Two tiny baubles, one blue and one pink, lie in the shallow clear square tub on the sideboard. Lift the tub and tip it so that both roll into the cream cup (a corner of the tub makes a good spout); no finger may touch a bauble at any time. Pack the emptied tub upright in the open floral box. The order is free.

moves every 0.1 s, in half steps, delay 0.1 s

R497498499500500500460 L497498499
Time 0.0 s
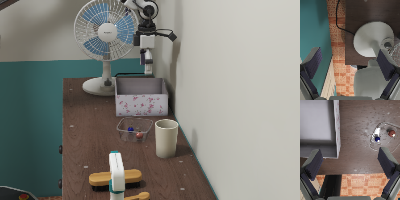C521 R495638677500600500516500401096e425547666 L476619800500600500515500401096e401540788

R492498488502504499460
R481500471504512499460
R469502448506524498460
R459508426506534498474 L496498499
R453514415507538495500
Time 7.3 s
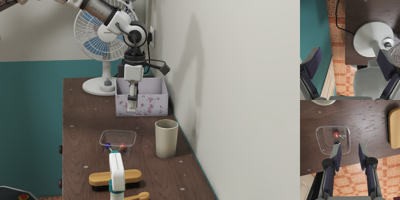C521 R485644601496600499499499400032e417553611 L476619800500600500516500401096e401540788

R494532496511466502500
R494534496514464504500
R495532498514464504500
R495532498513464502500
R493532498513464502500
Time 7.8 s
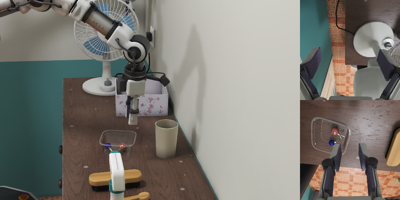C521 R484653600492599509530511405032e420561610 L476619800500600500516500401096e401540788

R494532500513464502500
R494528500511466502500
R496526499511466502500
R496520501511470500500
R497514503509478501500
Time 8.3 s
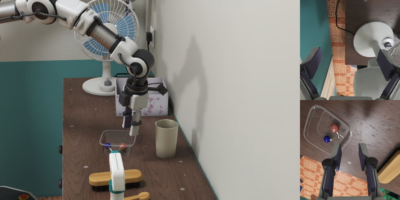C521 R484660599487598516555521419032e424569610 L476619800500600500515500401096e401540788

R497504503504486501500
hold
R496496501
hold
hold
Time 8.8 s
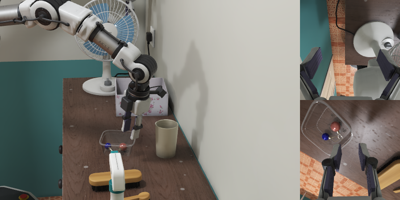C521 R484663600484597518563524426032e425572611 L476619800500600500515500401096e401540788

R501520510
R505544520
R499558522
R493556517
R491540510
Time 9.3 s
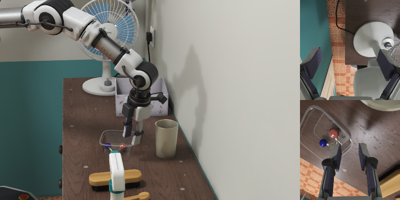C521 R485672603484597518563524426032e428579614 L476619800500600500516500401096e401540788

R492524507
R495508504
hold
R496498501
hold
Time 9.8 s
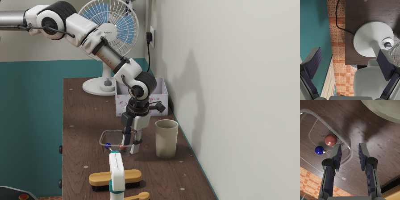C521 R484677604484597518563524426032e429581614 L476619800500600500516500401096e401540788

hold
R496496501500500500468
hold
hold
hold
hold
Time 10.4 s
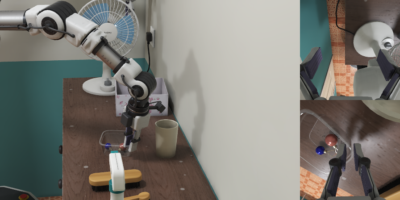C521 R484676604484597519563525426013e429581614 L476619800500600500516500401096e401540788

hold
hold
hold
R496484501496500495500
R498466501493500492500
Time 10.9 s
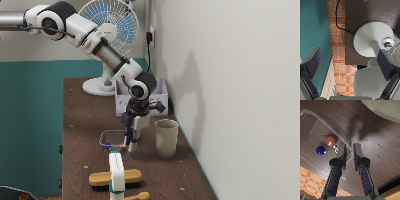C521 R484676603484597518563524426012e428580614 L476619800500600500516500401096e401540788

R499436498488504489500
R500412494483510487500
R502400489480518486500
R504404482480524486500
R505416477483530487500
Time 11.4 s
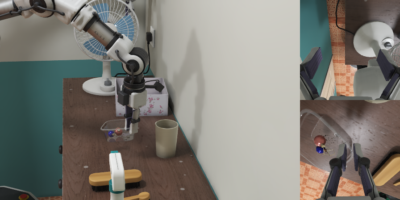C521 R485656601498600505556506417012e420559609 L475619800500600500516500401096e401540788

R506428476483532489500
R506438476486534490500
R507444478486534490500
R509448478484534491500
R509454478484534491500
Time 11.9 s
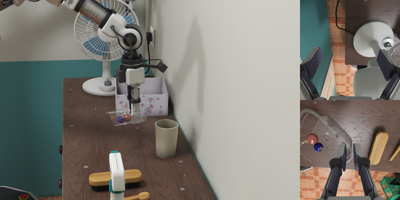C521 R487641595507599492530490405012e413550608 L476619800500600500515500401096e401540788

R511458477485534493500
R512462479485534493500
R514466480485534493500
R518470479483534493500
R521474476483534493500
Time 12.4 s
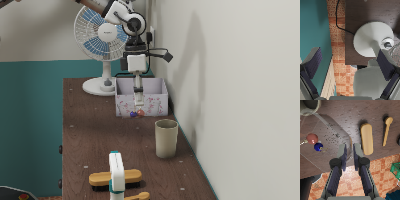C521 R491632588508597476499476403012e414548611 L476619800500600500516500401096e401540788

R524478477483534495500
R527484475482532496500
R530488477482528496500
R527492480484522497500
R519496487489514498500
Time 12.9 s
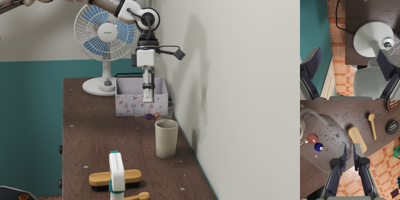C521 R499629582503592461473463411012e422556618 L476619800500600500515500401096e401540788

R506498494
hold
R494496502499500498500
hold
hold
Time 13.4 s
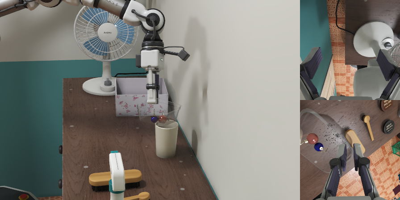C521 R500629581502591459471461413012e424558620 L476619800500600500516500401096e401540788

R499496509492500501500
R499492515482500502500
R502492529472500504500
R505492537463500505500
R507498544459500504500
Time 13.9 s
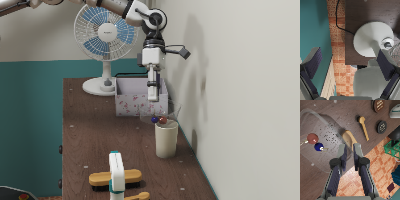C521 R501628585501585447471449419012e425557624 L476619800500600500516500401096e401540788

R509500543459500504500
R507502544459500504500
R507500542461500503500
R503498539465500504500
R500494536469500503500
